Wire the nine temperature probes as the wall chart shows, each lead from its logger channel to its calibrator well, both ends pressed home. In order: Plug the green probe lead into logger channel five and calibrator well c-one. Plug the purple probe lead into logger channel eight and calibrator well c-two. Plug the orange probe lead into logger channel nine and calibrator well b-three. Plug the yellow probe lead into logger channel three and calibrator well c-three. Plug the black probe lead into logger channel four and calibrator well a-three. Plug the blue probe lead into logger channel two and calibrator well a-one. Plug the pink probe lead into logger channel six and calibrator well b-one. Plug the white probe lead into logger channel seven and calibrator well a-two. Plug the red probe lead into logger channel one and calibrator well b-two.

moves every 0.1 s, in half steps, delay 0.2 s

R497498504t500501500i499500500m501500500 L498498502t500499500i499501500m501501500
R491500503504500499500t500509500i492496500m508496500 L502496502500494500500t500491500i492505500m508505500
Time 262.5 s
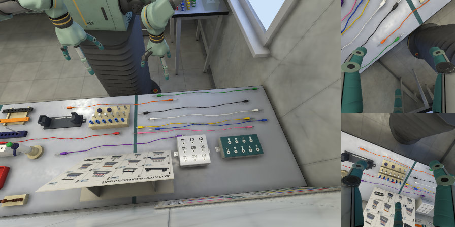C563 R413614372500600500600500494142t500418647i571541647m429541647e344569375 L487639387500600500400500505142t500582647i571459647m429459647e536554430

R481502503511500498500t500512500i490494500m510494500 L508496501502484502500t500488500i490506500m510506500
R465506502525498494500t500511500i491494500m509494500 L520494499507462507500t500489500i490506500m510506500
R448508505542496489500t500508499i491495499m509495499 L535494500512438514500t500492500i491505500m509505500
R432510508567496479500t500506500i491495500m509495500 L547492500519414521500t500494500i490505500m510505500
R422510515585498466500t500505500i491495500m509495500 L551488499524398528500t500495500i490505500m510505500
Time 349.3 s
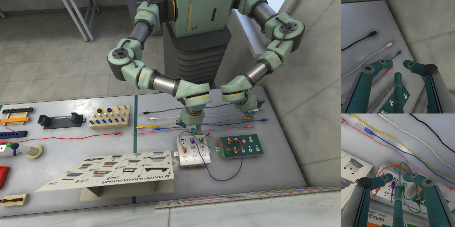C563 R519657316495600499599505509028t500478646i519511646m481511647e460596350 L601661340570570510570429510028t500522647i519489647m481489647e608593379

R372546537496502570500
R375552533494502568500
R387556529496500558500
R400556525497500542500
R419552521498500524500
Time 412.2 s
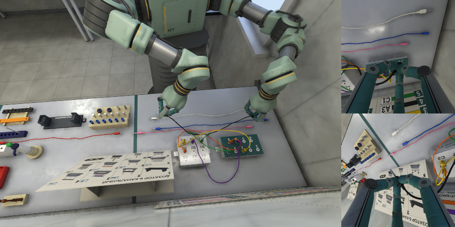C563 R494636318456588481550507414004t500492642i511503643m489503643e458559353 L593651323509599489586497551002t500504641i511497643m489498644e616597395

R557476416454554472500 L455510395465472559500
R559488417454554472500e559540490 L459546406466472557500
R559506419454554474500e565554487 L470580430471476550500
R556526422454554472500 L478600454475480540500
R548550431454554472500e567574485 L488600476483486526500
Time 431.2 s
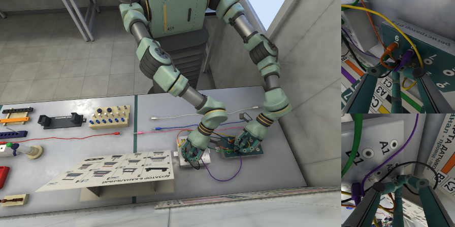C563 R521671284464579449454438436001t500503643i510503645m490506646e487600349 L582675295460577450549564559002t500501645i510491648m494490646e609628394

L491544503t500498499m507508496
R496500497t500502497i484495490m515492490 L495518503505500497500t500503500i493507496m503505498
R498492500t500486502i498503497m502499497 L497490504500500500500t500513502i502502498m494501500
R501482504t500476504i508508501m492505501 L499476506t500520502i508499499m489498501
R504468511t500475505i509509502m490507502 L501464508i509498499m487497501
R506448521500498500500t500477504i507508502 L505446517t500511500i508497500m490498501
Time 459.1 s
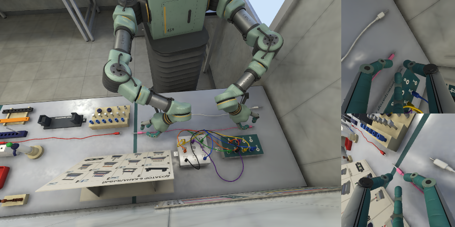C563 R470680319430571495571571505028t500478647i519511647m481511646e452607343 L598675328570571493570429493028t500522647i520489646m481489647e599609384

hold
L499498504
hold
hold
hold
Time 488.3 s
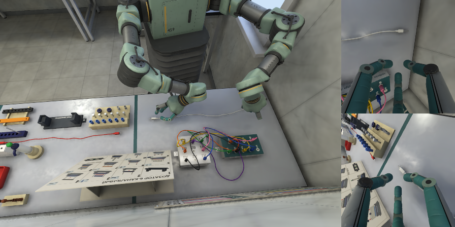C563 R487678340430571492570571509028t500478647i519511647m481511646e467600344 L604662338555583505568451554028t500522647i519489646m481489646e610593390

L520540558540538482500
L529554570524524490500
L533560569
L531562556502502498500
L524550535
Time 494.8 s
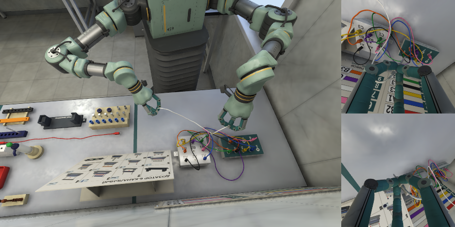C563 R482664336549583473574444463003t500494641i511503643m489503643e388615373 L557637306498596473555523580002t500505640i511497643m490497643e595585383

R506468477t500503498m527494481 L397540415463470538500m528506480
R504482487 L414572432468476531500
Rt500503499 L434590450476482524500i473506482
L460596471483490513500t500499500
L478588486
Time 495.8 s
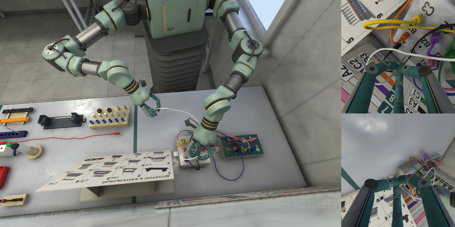C563 R483657331554579471570439463003t500494641i511503643m489503643e386613374 L529661282480579443522561576002t500505641i511497643m490497643e578609376

L503498505
Lt499500500i472506481
hold
Li472505481
L503496507
R503498505 L505496507t500501501
Rt500501500
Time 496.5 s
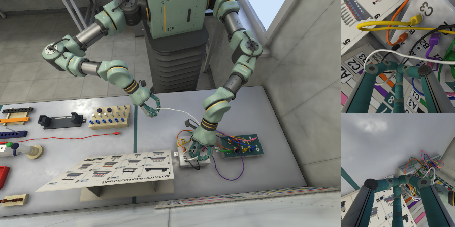C563 R483657331554579471570439463003t500493641i511503643m489503643e386612374 L529662282480579442522561576003t500506641i511497643m490497643e578610376

hold
Li472505482
R502496502
hold
Ri471495479m529495480 L505498505
L517498509
Ri472495480m528495481 L525500510
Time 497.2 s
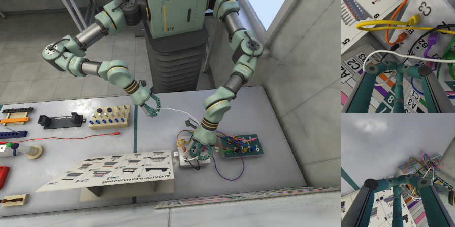C563 R483657331554579471570439463003t500493642i511503643m489503643e386613374 L529661282480579442522561576003t500506641i511497643m490497643e579610377

L525502510t500501501m530504479
L515504507
Rt500501500i471495480m529495480 L507506505i472504482
L497506504m529504479
Rt499500500 L491502503t500488493i477510485m523510485
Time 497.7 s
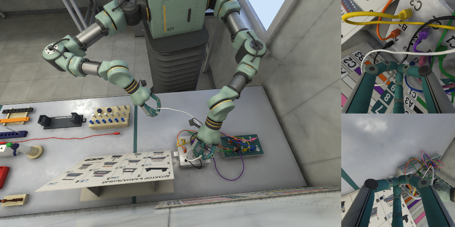C563 R484656331554579471570439463003t500493642i511503643m489503643e386613374 L533662283480579442522561576003t500507642i511497643m490497643e582610378

Rm528496481 L486498502t500487492
Ri472496480 L482496499t500488493
L480496499
L480496499
L480496501e473498493
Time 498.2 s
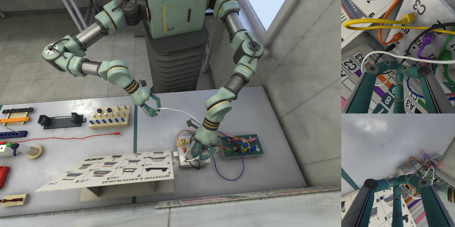C563 R483657331554579471570439463004t500493642i511503643m489503643e386613374 L530663283480579442522561576002t500504641i511498643m490498643e580611377

Rt500499501 L482496501e476496496
Ri471496480 L482496501e473498493
L482496501e474500496
L484496501t500489493i475510484m524510483
hold
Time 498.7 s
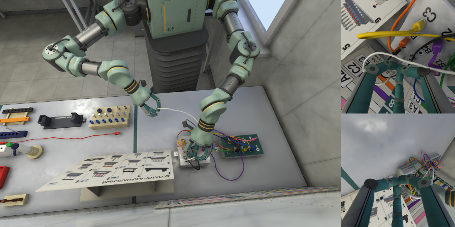C563 R483656331554579471570439463004t500493642i511503643m489503643e386613374 L526663282480579442522561576002t500504641i511498643m490498643e576610376

L501496504
L515496507m525510483
L525496508i475510483
L529496509
L527496509
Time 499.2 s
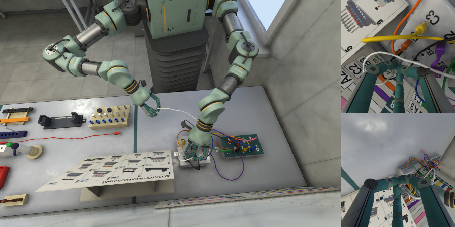C563 R483657331554579471570439463004t500492642i511503643m489503643e386613374 L525663282480579442522561576001t500504641i511498644m489498644e574610376

L519496507
L511496506
L505496505
Rt500499501
hold
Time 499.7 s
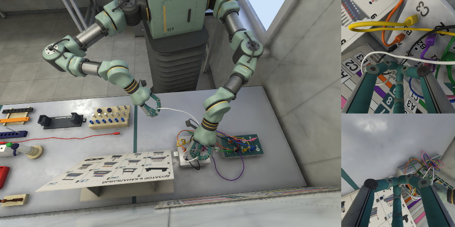C563 R483657331554579471570439463004t500492642i511503643m489503643e386613374 L530663283480579442522561576001t500504641i511498644m489498644e579610377

Rm529497481
hold
L505496505
Ri472497481m528497481 L515496509
L523496510
L527496511
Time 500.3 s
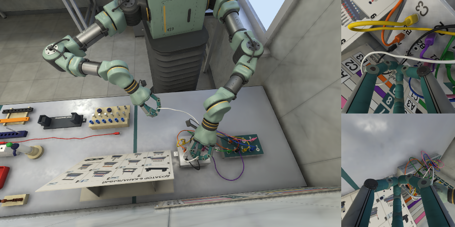C563 R483657331554579471570439463004t500492642i511503643m489503643e386613374 L530663283480579442522561576001t500504641i511498644m489498644e579610377

L525496510
L521496510
L515496509
hold
L501494504500494500500
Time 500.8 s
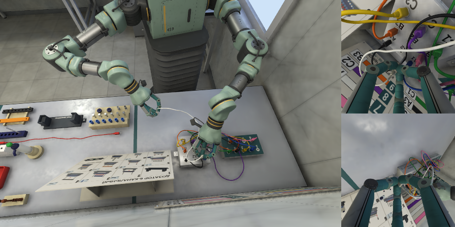C563 R483657331554579471570439463004t500492643i511503643m489503643e386613374 L535663284480579442522561576001t500504641i511498644m489498644e584610378

L489492502500482502500
L480490501500468502500
L474492500500460500500
L474492500500456500500
L476494500500454500500
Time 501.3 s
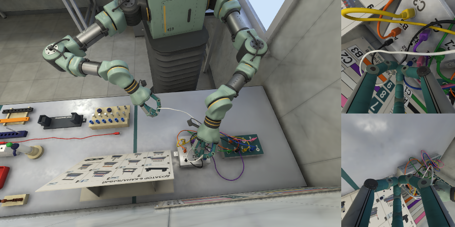C563 R483657331554579471570439463004t500492643i511503643m489503643e386613374 L534662284487579440511561578001t500504641i511498644m489498644e583609378

L482496501500452500500
L486496502500454500500
L489496502500456500500
L493498503498460500500e428494492
L497498504498468500500
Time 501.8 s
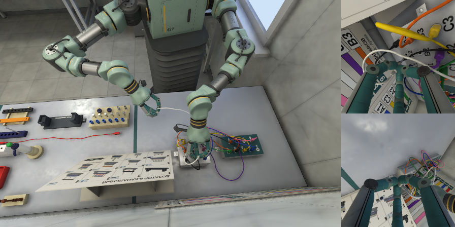C563 R483657331554579471570439463004t500492643i511503643m489503643e386613374 L530662283506579440486561578001t500504641i511498644m489498644e569607375

hold
L501496504500492500500
hold
hold
hold
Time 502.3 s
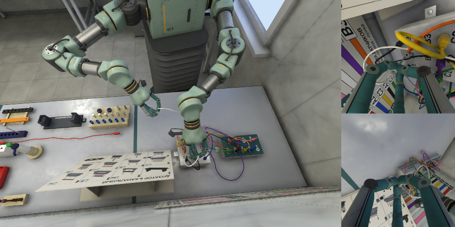C563 R483657331554579471570439463004t500492643i511503643m489503643e386613374 L529662283519579442470561573001t500504641i511498644m489498644e560606374

hold
L495502507
L492506511
L494508509
L501504504
L508504499
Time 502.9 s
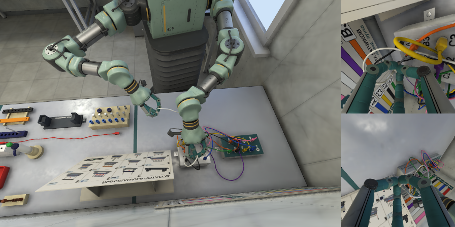C563 R483657331554579471570439463004t500492643i511503643m489503643e386613374 L528663284519579442470561573001t500504641i511498644m489498644e559606374

L508504499
L506508501
L504508503
L503506505
hold
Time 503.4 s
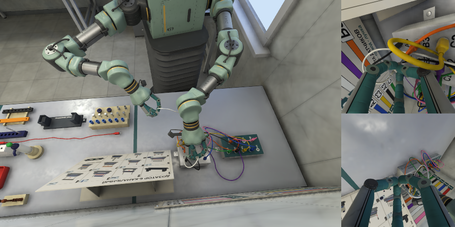C563 R483657331554579471570439463004t500492643i511503643m489503643e386613374 L528665283519579442470561573001t500504641i511498644m489498644e559607374

hold
hold
L501504504
L501512504
L501520504
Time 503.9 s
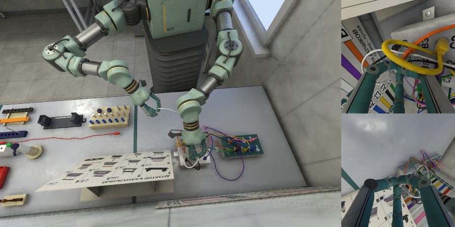C563 R483657331554579471570439463004t500492643i511503643m489503643e386613374 L529666283519579442470561573001t500504641i511498644m489498644e559608374

L501522504
hold
hold
L504504503
L504502503t500493496i480509487m520509487
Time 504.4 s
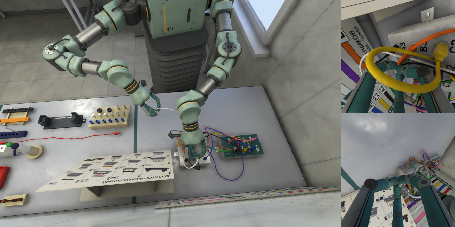C563 R483656331554579471570439463004t500492643i511503643m489503643e386613374 L528668283519579442470561573001t500503640i511497644m489498644e558610374

Lt500498499i493503497m507503497
Lt500501500i501500500m499500500
Lt500502500i502499500m498499500
Lt500504500i502498500m498498500
Lt500505501i503498500m497498500
Lt500511504i504495501m495495501
Lt500512505i505493502m495495502
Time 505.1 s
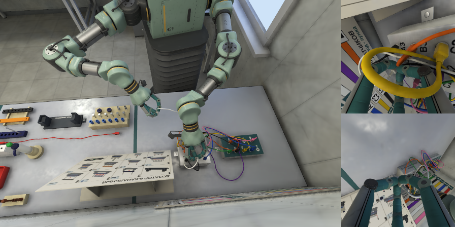C563 R483657331554579471570439463004t500492643i511503643m489503643e386613374 L529669283519579442470561573006t500505640i514496645m487497645e558610374

Lt500510504i505493502m497495501
Lt500506503i504494502m498497501
Rt500500499 L501492504t500504501i503495501
L499484504i502497501m499499501
Rm528497482 L499474506t500497500i498501500m503501500
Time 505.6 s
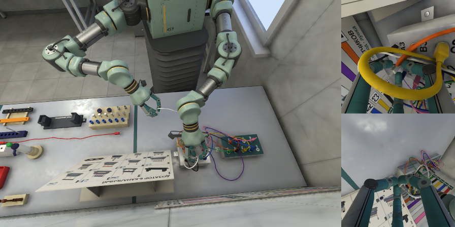C563 R483656331554579471570439463004t500492643i511503643m489503643e386613374 L529669283519579442470561573024t500519646i519489646m482491646e558610374

L499468508i491507500
Rt500500501 L499468508m505502500
Lt500496500i495504499m504502500
Lt500496500i497503499m504502500
Lt500497499i494504497m505503498
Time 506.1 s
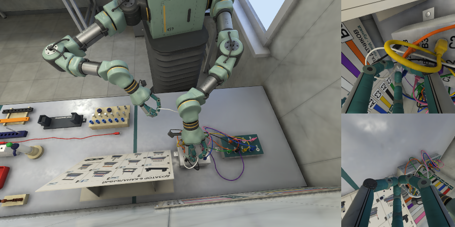C563 R483657331554579471570439463005t500491642i511503643m489503643e386613374 L528665284519579442470561573019t500517646i515491647m485491646e559608374

L501496504t500490495i484509491m514508492
Lt500496501i497502501m504502501
Lt500499502i502499502m498499502
Lt500500503i505496503m496496503
Lt500496501m496497501
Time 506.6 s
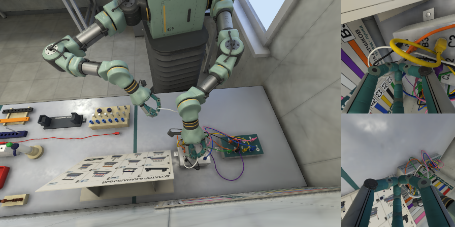C563 R483657331554579471570439463004t500492642i511503643m489503643e386613374 L528664284519579442470561573001t500509644i507497644m492496644e559607374

Lt500495500
Lt500494500
Lt500495497i492505496m508505496
L501498504t500493495i488507494m512507494
L501506506t500493495i487507493m513507493
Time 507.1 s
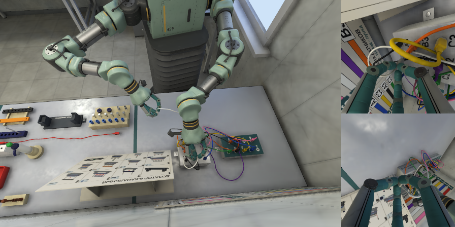C563 R483657331554579471570439463004t500492642i511503643m489503643e386613374 L528664284519579442470561573006t500506647i511493647m488493647e559607374

L499514508t500499499i496502499m503502499
L498512510t500496498i494504497m506503497
Lt500499501i502499501m497499501
Lt500497501
Lm498500501
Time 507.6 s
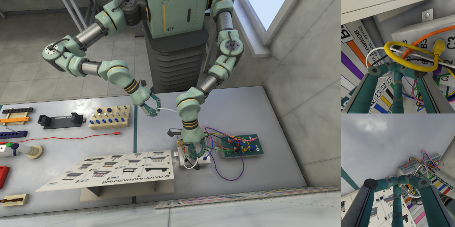C563 R483656331554579471570439463004t500492642i511503643m489503643e386613374 L528665284519579442470561573000t500505646i508495646m492494646e560608374

Lt500499499i496503498m503503499
L501504504t500499498i495504498m504503498
L503510505t500497497i493506496m507505496
L503518505
L503526505t500497498
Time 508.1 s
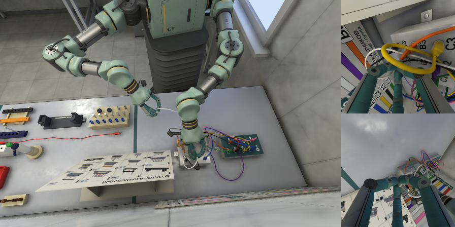C563 R483657331554579471570439463004t500492642i511503643m489503643e386613374 L528665284519579442470561573002t500504646i509493646m490494646e560608374

L501534504i493506496
L501538504
L503540505
L504530503
Lt500501500i496506498m505503498
